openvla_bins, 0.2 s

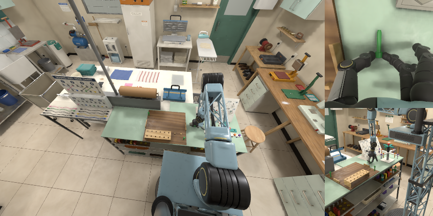R 383 212 1289, 3 46 89, 99 7 -7, 15, tips 0 -20 175, 30 94 176, 0 18 177, -30 107 171. Base. Camera 2090, 0 -59 -81

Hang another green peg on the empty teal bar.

128 130 131 128 128 128 1 128 128 128 128 128 128 128 128 128 128 128 128 128 128 128
